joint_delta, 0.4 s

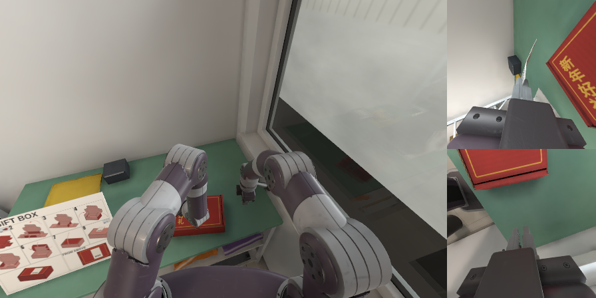R joints -14 18 60 68 0 32 -81, 447 -96 134, 3 1 -100, 100 9 3, 10. L joints -21 42 33 111 64 -67 -102, 454 239 170, 62 65 -43, -52 -7 -85, 0. Torso joints 792. Base. Camera 25 0 872, 72 0 -69, 1 -100 0

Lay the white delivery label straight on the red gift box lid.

R498497503502498494498500 L284513486500682527498499 B500500500
